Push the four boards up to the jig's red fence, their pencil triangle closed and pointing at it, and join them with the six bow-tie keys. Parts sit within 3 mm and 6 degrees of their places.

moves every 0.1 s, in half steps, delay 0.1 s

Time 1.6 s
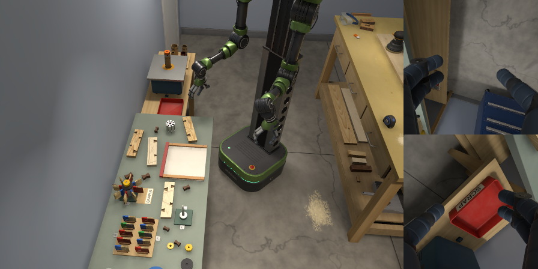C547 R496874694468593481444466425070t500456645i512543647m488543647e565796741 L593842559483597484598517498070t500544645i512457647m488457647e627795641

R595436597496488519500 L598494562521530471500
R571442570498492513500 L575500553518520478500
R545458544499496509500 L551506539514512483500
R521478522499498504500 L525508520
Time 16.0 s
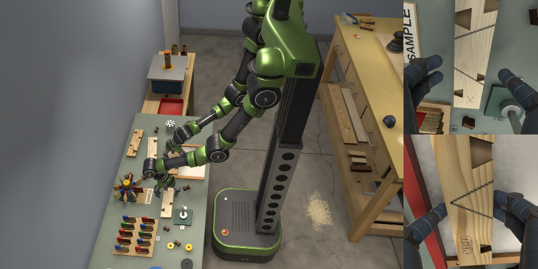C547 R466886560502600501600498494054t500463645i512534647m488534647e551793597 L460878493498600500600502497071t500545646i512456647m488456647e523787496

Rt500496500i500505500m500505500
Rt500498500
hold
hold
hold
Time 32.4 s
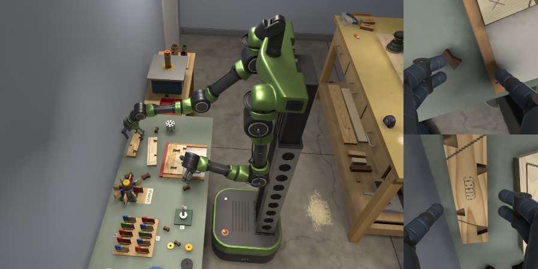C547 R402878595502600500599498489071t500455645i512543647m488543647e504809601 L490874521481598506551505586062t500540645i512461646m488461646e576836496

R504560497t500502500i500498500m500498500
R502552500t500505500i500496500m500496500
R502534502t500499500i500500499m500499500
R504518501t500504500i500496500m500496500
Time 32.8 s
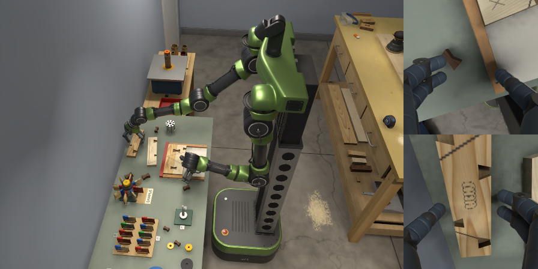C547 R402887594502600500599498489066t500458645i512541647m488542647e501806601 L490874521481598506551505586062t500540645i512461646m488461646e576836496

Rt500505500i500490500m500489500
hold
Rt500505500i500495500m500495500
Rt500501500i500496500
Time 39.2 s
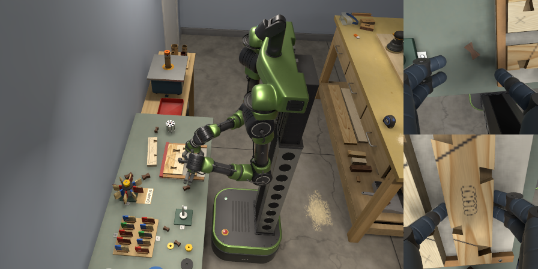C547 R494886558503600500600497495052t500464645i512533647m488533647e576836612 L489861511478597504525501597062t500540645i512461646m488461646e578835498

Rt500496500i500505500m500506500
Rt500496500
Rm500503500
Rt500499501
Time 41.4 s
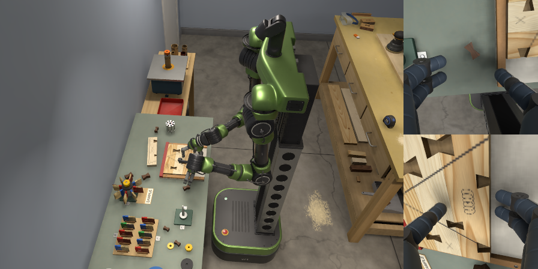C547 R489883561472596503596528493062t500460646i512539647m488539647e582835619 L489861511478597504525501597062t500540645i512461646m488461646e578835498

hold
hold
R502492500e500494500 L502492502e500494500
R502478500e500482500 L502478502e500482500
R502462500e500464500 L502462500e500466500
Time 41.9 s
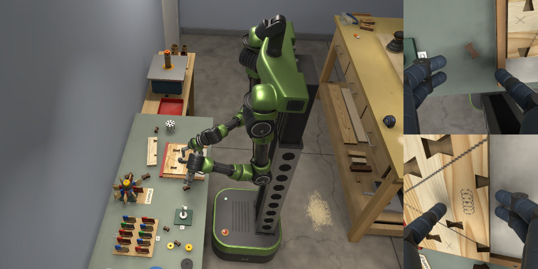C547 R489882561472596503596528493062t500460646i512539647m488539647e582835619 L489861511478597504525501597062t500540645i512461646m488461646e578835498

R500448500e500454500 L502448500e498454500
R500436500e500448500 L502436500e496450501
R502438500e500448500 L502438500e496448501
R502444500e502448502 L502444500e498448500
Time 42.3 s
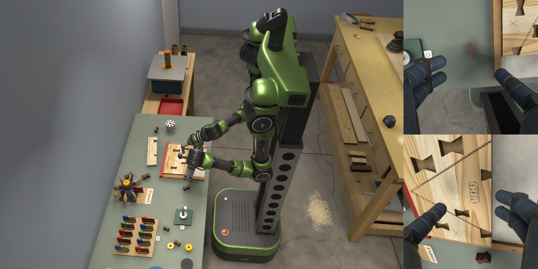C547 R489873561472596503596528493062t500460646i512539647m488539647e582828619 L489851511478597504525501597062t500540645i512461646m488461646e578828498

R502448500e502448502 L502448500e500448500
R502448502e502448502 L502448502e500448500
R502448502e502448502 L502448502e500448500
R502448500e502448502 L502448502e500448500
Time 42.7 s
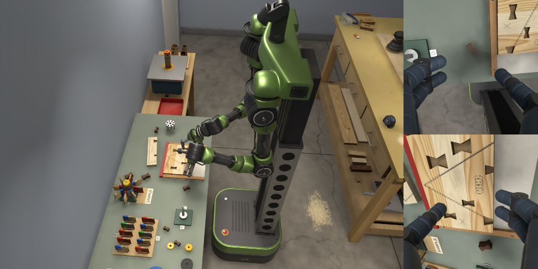C547 R489863561472596503596528493062t500460646i512539647m488539647e582819619 L489842511478597504525501597062t500540645i512461646m488461646e578819498

R502448500e500448500 L502448500e500448500
R502448500e500448500 L502448500e500448500
R502448500e500448500 L502448500e500448500
R502454500e502448500 L502454500e502448500
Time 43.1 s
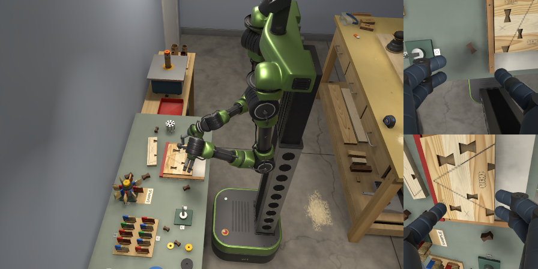C547 R489854561472596503596528493062t500460646i512539647m488539647e582810619 L489833511478597504525501597062t500540645i512461646m488461646e578810498

R502466500e502452502 L502466500e506452501
L502482500
hold
hold
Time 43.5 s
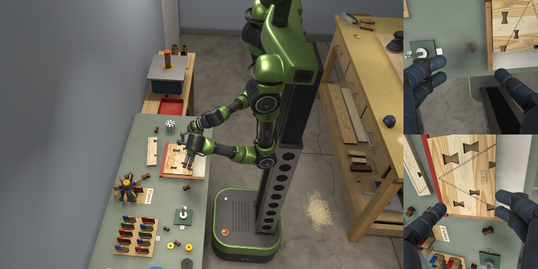C547 R489849561472596503596528493062t500460646i512539647m488539647e582801619 L489828511478597504525501597062t500540645i512461646m488461646e578802498

hold
hold
R473510510499498496500t500496500i500504500m500504500
R440524519499494492500m500505500
R403542528500492486500i500504500
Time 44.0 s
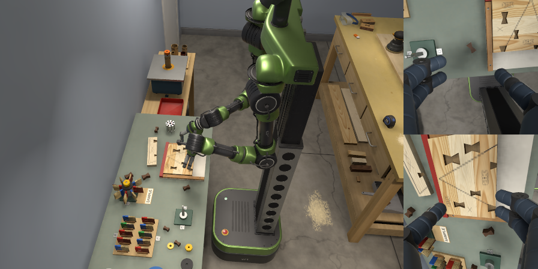C547 R487850562474596502596526493065t500458646i512540647m488540647e582802618 L489828511478597504525501597062t500540645i512461646m488461646e578802498

R380552533502492484500
R366556537501490482500
R362558540499490480500
R361558542499490480500
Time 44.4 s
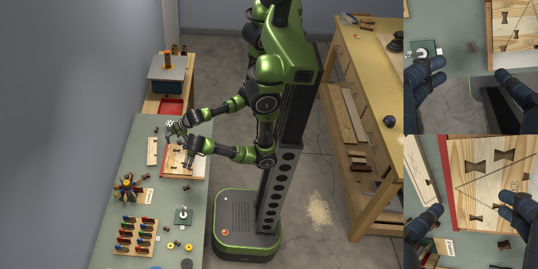C547 R466860567484599502599516499070t500456646i512543647m488544647e571803608 L489828510478597504525501597062t500540645i512461646m488461646e578802498

R363560542499490482500
R366558539499490482500
R378558536500490484500
R403552528498492486500
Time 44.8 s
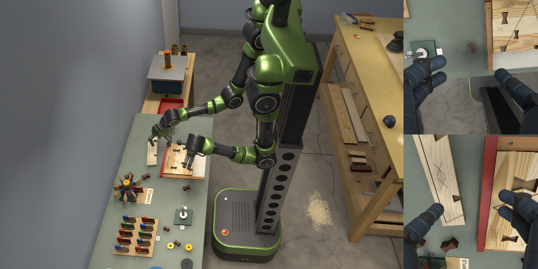C547 R442871574497600500600503505070t500456646i512543647m488544647e546799600 L489828510478597504525501597062t500540645i512461646m488461646e578802498

R432544522499494492500
R465526511499498496500
hold
R500500502
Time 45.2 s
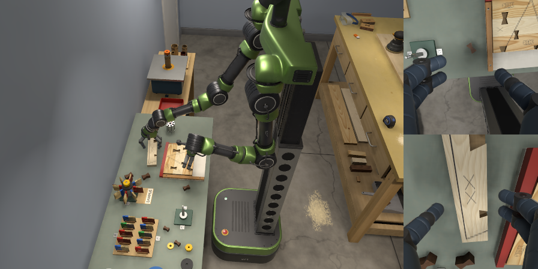C547 R430878578502600500600498508070t500456646i512543647m488544647e526791597 L489828510478597504525501597062t500540645i512461646m488461646e579802498

L504498501
hold
R502504500
R502524500t500504500i500497500m500497500
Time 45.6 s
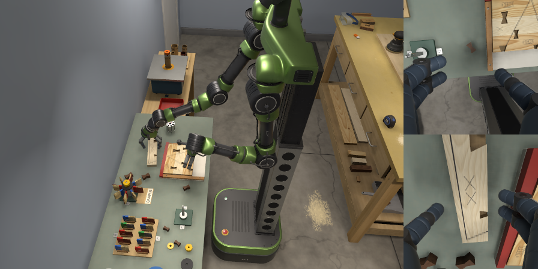C547 R430878578502600500600498508070t500456646i512543647m488544647e525791597 L490827511478597504525501597062t500540645i512461646m488461646e579802499

R504546501t500501500i500498500m500498500
R504554501t500505499i500496499m500496499
R502550502t500499500i500500499m500499500
R502534500t500499500i500501500
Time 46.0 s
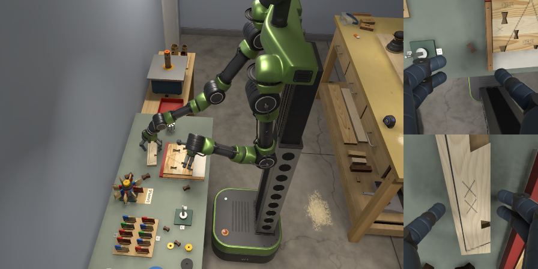C547 R430886578502600500600498508064t500459645i512540646m488541647e522789596 L489828511478597504525501597062t500540645i512461646m488461646e579802498

Rt500504500i500496500m500496500
Rt500511500i500489501m500489500
Rt500505499i500496500m500497499
R502498502t500511498i500491499m500491499
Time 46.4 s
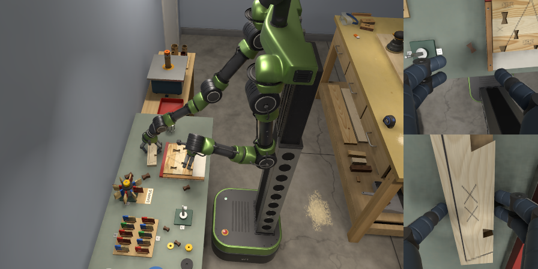C547 R430889578502600500600498508054t500464646i512535647m488535647e518786595 L489828511478597504525501597062t500540645i512461646m488461646e579802498

Rt500517495i500487497m500487497
Rt500519495i500485497m500485497
Rt500518496i500484497m500485497
hold
hold
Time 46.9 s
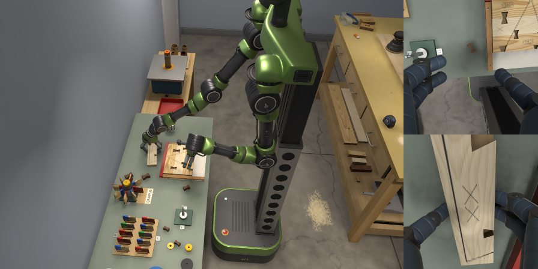C547 R430889578502600500600498508049t500467644i512534646m488534646e517786595 L489828511478597504525501597062t500540645i512461646m488461646e579802498

hold
hold
R504496501
hold
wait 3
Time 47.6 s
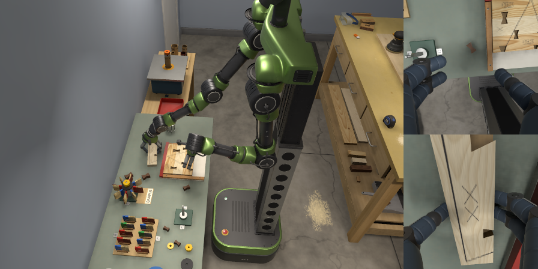C547 R431889578502600500600498508049t500467644i512533646m488533646e518786595 L489828511478597504525501597062t500540645i512461646m488461646e579802498

R500468500 L493514481499502504500t500492500i500508500m500508500
R504438499500504500500 L484532458497504510500t500488500i500512500m500512500
R523416495500524500500 L472554431496506513500t500488500i500512500m500512500
R549416489500550502500 L465568414494508513500t500488500i500512500m500512500
R568440484502578502500 L460576403489510508500t500497500i500502500m500502500
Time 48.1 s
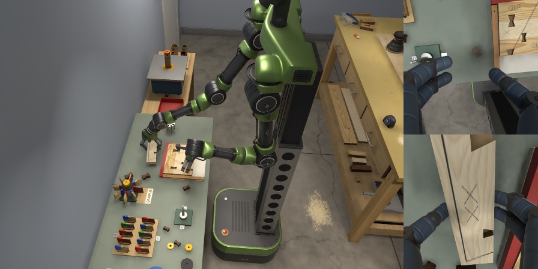C547 R431881578502600500600498504049t500467644i512533646m488533646e525791597 L486832505474596504527503596043t500530646i512470647m488470647e579802500

R578464479502594502500 L455580399486510504500t500491498i500506499m500506499
R580486478500602502500 L453582398486510500500t500499500i500501500m500501500
R582496478501604504500 L453582398486510498500t500492498i500506499m500506499
R582500478500604502500 L453580400487510492500t500500501i500502501m500502501
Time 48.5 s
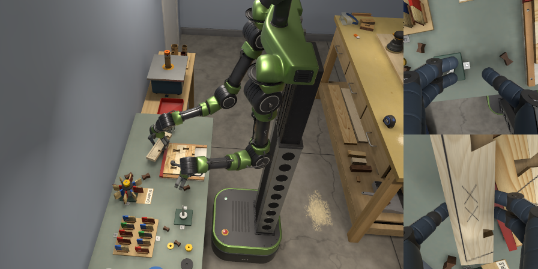C547 R444873574501600499589499454049t500467644i512533646m488533646e538796595 L478846487471596500532510594029t500522645i512477646m488476646e570803499

R584498478500604502500 L455578399488508486500t500496499i500503499m500503499
R584498478498604500500 L453578400489508481500t500490497i500508498m500508498
R586500478498604500500 L453578400491510479500t500502500i500500501m500500501
R586500478498604500500 L454576406496510474500t500504501i500498501m500499501
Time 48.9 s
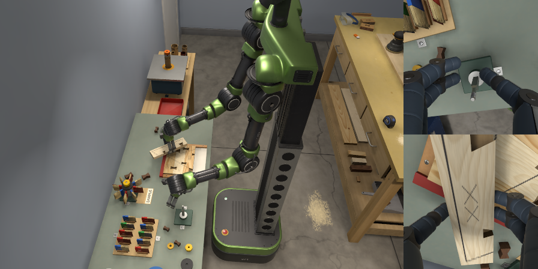C547 R458873571498600499545499411049t500467644i512533646m488533646e543798593 L470861469477597495538514591021t500518644i512480646m488480646e554802493

R586500480496604501500 L459572413500510472500
R584500480487600508500 L470562434502506473500i500498500m500498500
R582500482481596519500 L482548456501504480500t500501501
R585500484473594524500 L493528481
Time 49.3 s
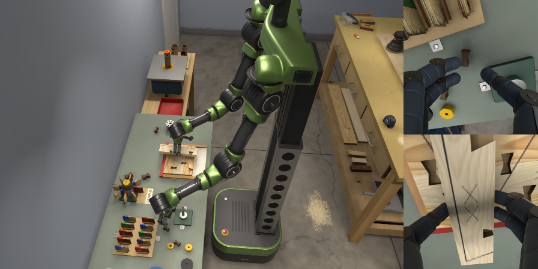C547 R473873566494600497484496401049t500467644i512533646m488533646e546799593 L462875453493600495546508589025t500522645i512479647m488480647e532796480

R587498485469594521500 L501510494499502496500
R587498485465596511500
R584500482466596501500 L502498502
R582502480468598490500
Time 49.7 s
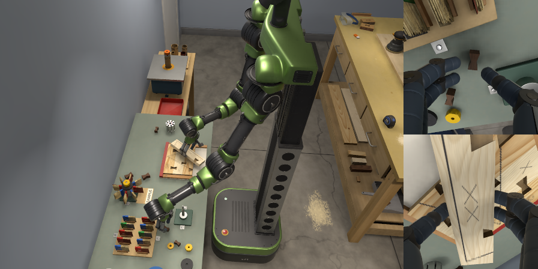C547 R487873563477597489435476428049t500467644i512533646m488533646e561802602 L461878450498600496547505588026t500522646i512479647m488479646e526793476

R580504478473596482500
R574508479486592472500
R564516481497580464500
R546526485507558465500
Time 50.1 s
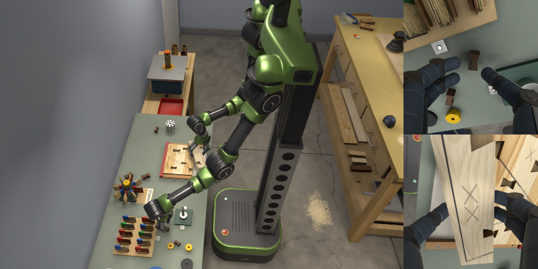C547 R501874560477597488405475480049t500467644i512533646m488533646e570803607 L461879450498600495547505588026t500522646i512479647m488479646e525793476

R529534492510536472500
R512526496508516483500
hold
hold
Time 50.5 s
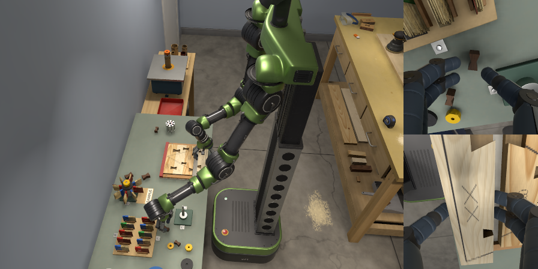C547 R507879558493600497400493507049t500467644i512533646m488533646e566803604 L461879450498600495547505588026t500522646i512479647m488479646e526793476

R504498501500500500500
R504498501
hold
hold
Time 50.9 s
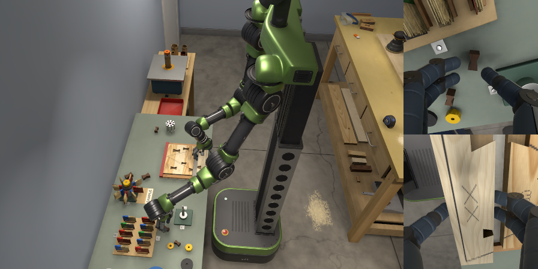C547 R507880558494600497400494507049t500467644i512533646m488533646e565803604 L461879450498600495547505588026t500522646i512479647m488479646e526793476

hold
R500500502
R498502502 L501496504
hold
hold
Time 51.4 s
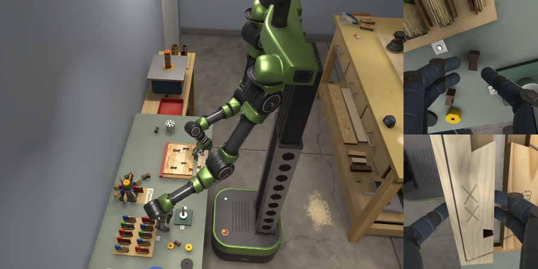C547 R507880558494600497400494507049t500467644i512533646m488533646e565803604 L461878450498600495547505588026t500522646i512479647m488479646e526793476

R502498502
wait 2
R503506506508502497500
R505514507515502492500
R503520506515500494500 L502498502
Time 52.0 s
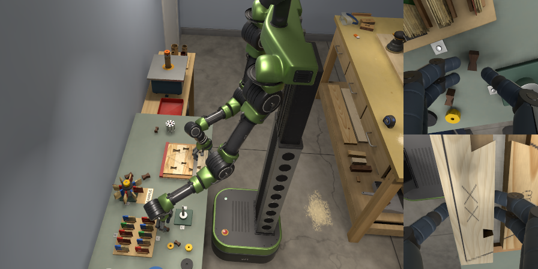C547 R507881558495600500400495507049t500467644i512533646m488533646e565803604 L461878450498600495547505588026t500522646i512479647m488479646e526793476

R502520502510500497500
R501514496
R501508492500500500500
R501506494496498501500
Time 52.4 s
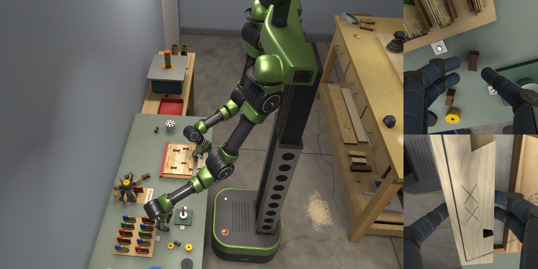C547 R507884558497600506400497507049t500467644i512533646m488533646e561802601 L461878450498600495547505588026t500522646i512479647m488479646e526793476

R502508500494498501500
R502508502492496501500
R502508502492496501500t500513498i500488498m500488498
Rt500504500i500496500m500496500
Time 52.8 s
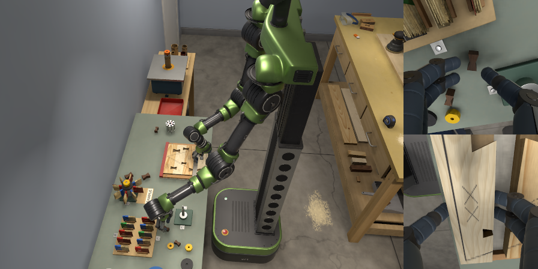C547 R507886558497600502400497506049t500467644i512533646m488533646e561802601 L461878450498600495547505588026t500522646i512479647m488479646e526793476

Rt500499500i500501500m500501500
Rt500498500i500502500m500503500
Rt500497500i500503500m500504500
R502500502t500497500i500503500m500504500
Ri500503500m500502500
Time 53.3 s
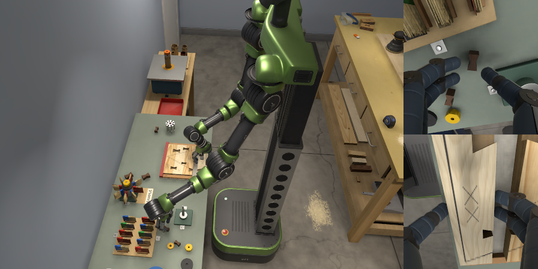C547 R507886557497600501400497505055t500464645i512536646m488536646e561802601 L461878450498600496547505588026t500522646i512479647m488479646e526793476

Rt500498500m500502500
Rt500498500
Rm500501500
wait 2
R505492509501502518500
R508482517501504534500
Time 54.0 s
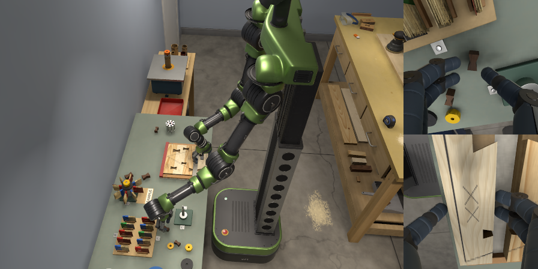C547 R507886558496600501400496505060t500461645i512538646m488538646e561802601 L461878450498600496547505588026t500522646i512479647m488479646e526793476

R505478520502504540500
R495480519501504534500
R476488514499502522500
R463494509
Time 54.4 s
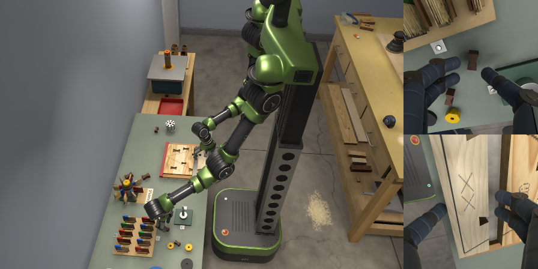C547 R507883561475597502403475507061t500460645i512538646m488538646e571803608 L461878450498600495547505588026t500522646i512479647m488479646e526793476

R460498500
R469500494t500500501
R483500494
hold
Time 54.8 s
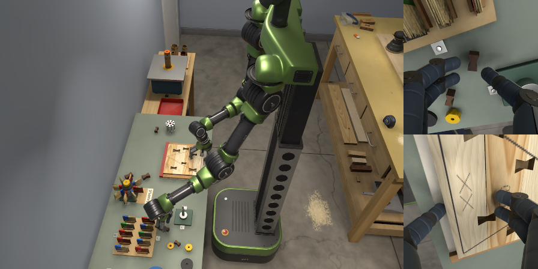C547 R500883560473596502404473507062t500459645i512538646m488538646e569803606 L461878450498600495547505588026t500522646i512479647m488479646e525793476

R510498501
R520498501t500503500
R520498501
R512500500
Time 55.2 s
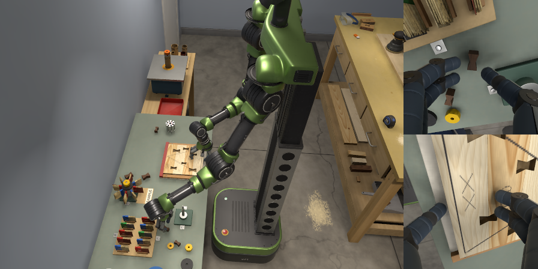C547 R502883560473596502404473507061t500460646i512538646m488538646e570803607 L461878450498600495547505588026t500522646i512479647m488479646e526793476

Rt500500499
hold
Rt500499500
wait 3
R505498503
hold
